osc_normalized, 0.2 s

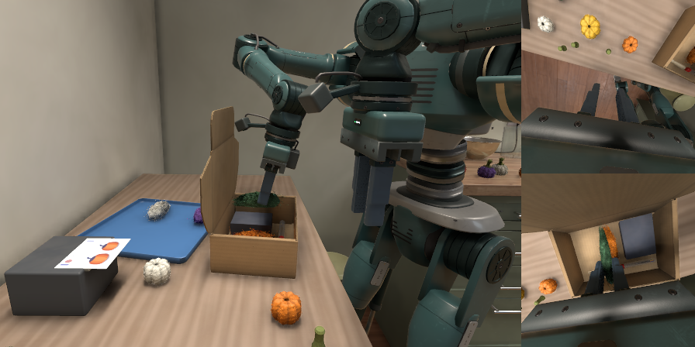R 405 -39 121, 20 -11 -97, -44 -90 1, 15. L 384 247 198, 0 -1 -100, -28 -96 1, 30. Base. Camera 641 536 337, -36 -90 -26, -93 36 2

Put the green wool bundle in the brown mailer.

[0.132, 0.162, -0.092, -0.030, -0.073, -0.003, 0.75, 0.000, 0.000, 0.000, 0.000, 0.000, 0.000, 0.45, 0.000, 0.000, 0.000]
